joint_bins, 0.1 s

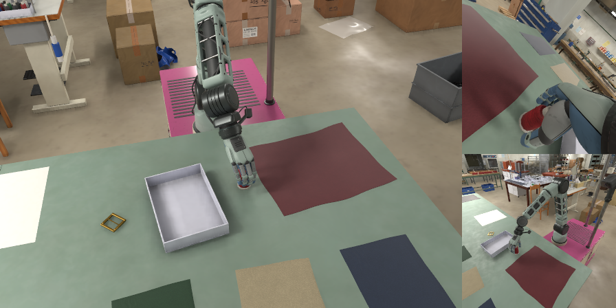R joints 3 8 -2 116 32 25 -45, 830 -74 894, 0 1 -100, 97 25 0, 58, tips 13 4 105, 18 74 105, 3 75 105, -10 75 102, -23 76 91. Camera 1642 -266 1672, -75 14 -65, 22 98 -4

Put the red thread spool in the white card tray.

128 128 128 128 129 128 127 182 128 128 128 128 128 128 128 128 128 128 128 128 128 128 128
